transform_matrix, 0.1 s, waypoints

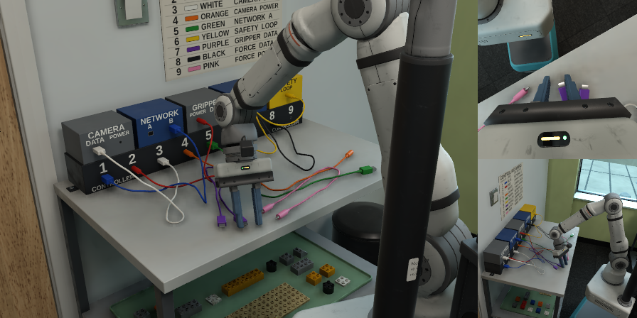R 337 214 17, -42 2 -91, 4 100 0, 28. Camera -541 491 574, 87 -26 -42, -29 -96 -2
matrix: -0.907 0.036 -0.420 0.337 0.032 0.999 0.016 0.214 0.420 0.001 -0.907 0.017; gripper: 0.028

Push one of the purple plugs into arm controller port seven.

matrix: -0.907 0.026 -0.420 0.351 0.023 1.000 0.010 0.221 0.420 0.000 -0.908 0.043
